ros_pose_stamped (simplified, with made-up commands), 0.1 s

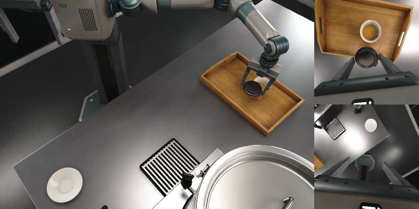R 522 27 1475, 0 0 -100, 0 -100 0, 128. L 340 841 1066, 0 -1 -100, 51 86 -1, 94. Camera 1077 420 1976, -56 -3 -83, -6 100 1
right_pose: {position: {x: 0.5223, y: 0.0266, z: 1.4749}, orientation: {x: 1.000, y: 0.000, z: -0.001, w: 0.001}}
right_gripper: {position: 0.1280}
left_pose: {position: {x: 0.3397, y: 0.8406, z: 1.0656}, orientation: {x: 0.263, y: 0.965, z: -0.005, w: 0.001}}
left_gripper: {position: 0.0936}

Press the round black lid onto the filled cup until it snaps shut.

right_pose: {position: {x: 0.5221, y: 0.0266, z: 1.4751}, orientation: {x: 1.000, y: 0.001, z: 0.000, w: 0.000}}
left_pose: {position: {x: 0.3271, y: 0.8756, z: 1.0688}, orientation: {x: 0.277, y: 0.961, z: -0.001, w: -0.001}}
left_gripper: {position: 0.0876}
